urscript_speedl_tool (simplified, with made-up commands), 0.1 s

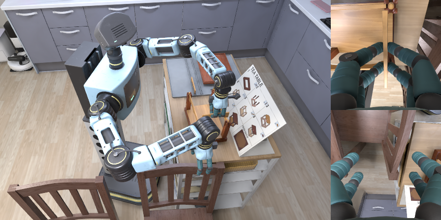R 139 856 471, 0 100 0, -16 0 99, 79, tips 19 -48 131, 19 47 131, -19 48 131, -19 -48 132. L 240 859 727, 0 100 1, 12 1 -99, 0, tips 19 7 131, 19 -8 131, -19 -8 131, -19 8 130. Base. Camera 1076, 0 75 66, 100 0 0

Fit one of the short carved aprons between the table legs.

right: speedl(in_tool([0.000, 0.000, 0.000, 0.00, 0.00, 0.00]), a=5)
right: rq_move(73)
right: set_thumb([0.000, 0.000, 0.000])
right: set_index([0.000, 0.000, 0.000])
right: set_middle([0.000, 0.000, 0.000])
right: set_ring([0.000, 0.000, 0.000])
left: speedl(in_tool([0.001, 0.003, 0.026, 0.00, 0.00, 0.00]), a=5)
left: rq_move(255)
left: set_thumb([0.000, 0.000, 0.000])
left: set_index([0.000, 0.000, 0.000])
left: set_middle([0.000, 0.000, 0.000])
left: set_ring([0.000, 0.000, 0.000])
set_base([0.000, 0.000, 0.00])
